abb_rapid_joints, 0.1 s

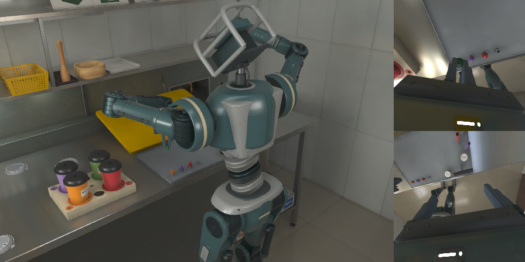R joints 130 62 -100 98 -67 113 -141, 401 -338 434, 0 0 -100, 0 -100 0, 110. L joints 95 24 -109 100 91 -72 46, 433 64 137, 0 -1 -100, -48 -88 1, 13. Torso joints 493. Base. Camera -814 840 902, 72 -55 -43, -61 -79 -2
T_ROB_R: MoveAbsJ [130.0,62.4,-99.7,98.0,-67.3,112.7,-141.4], vmax, fine, tool0;
T_ROB_R: g_MoveTo 110.0;
T_ROB_L: MoveAbsJ [94.6,23.8,-109.0,99.9,91.5,-72.1,46.2], vmax, fine, tool0;
T_ROB_L: g_MoveTo 12.8;
Set_torso [493.2];
Set_base [0.0,0.0,0.0];

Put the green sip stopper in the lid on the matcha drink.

T_ROB_R: MoveAbsJ [130.0,62.3,-99.7,98.0,-67.3,112.8,-141.4], vmax, fine, tool0;
T_ROB_L: MoveAbsJ [96.5,30.7,-108.8,100.2,93.1,-73.7,39.2], vmax, fine, tool0;
T_ROB_L: g_MoveTo 8.5;
Set_base [0.1,-0.1,0.0];
